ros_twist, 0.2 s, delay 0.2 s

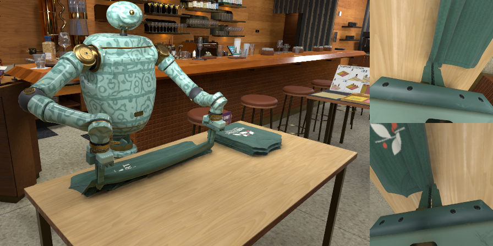R 393 -415 75, -12 2 -99, 98 -12 -12, 4. L 464 192 73, -14 1 -99, -98 12 14, 3. Base. Camera 1234 -978 597, -60 74 -30, 77 63 3

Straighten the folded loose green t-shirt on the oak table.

right_twist: {linear: {x: 0.057, y: -0.007, z: -0.040}, angular: {x: 0.01, y: 0.11, z: 0.00}}
right_gripper: {position: 0.002}
left_twist: {linear: {x: 0.058, y: -0.008, z: -0.040}, angular: {x: 0.04, y: 0.13, z: 0.00}}
left_gripper: {position: 0.000}
cmd_vel: {linear: {x: 0.000, y: 0.000}, angular: {z: 0.00}}
